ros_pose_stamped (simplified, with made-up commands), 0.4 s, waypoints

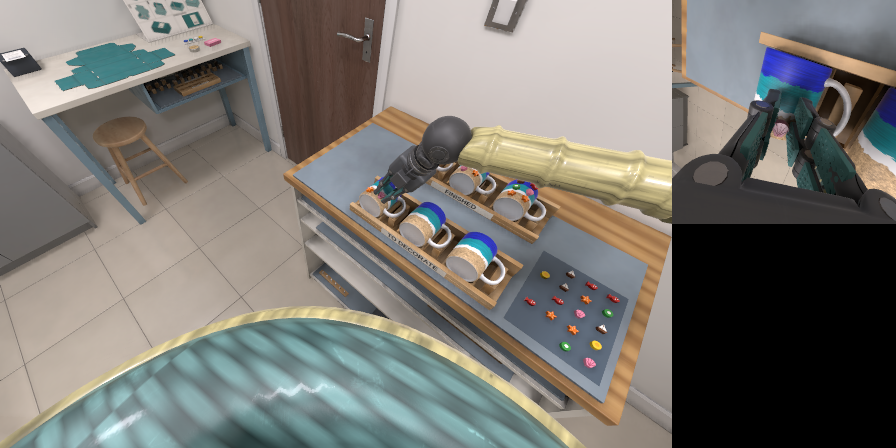R 618 185 915, 11 43 -90, -20 -87 -44, 19. Base. Camera 114 38 1438, 52 31 -80, 52 -86 0
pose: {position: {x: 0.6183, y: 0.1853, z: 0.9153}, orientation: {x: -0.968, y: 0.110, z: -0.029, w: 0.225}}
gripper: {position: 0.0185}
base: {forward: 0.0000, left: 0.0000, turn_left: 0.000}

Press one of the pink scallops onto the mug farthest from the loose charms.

pose: {position: {x: 0.6183, y: 0.1855, z: 0.9152}, orientation: {x: -0.968, y: 0.113, z: -0.030, w: 0.223}}
gripper: {position: 0.0287}
base: {forward: -0.0005, left: 0.0000, turn_left: 0.000}
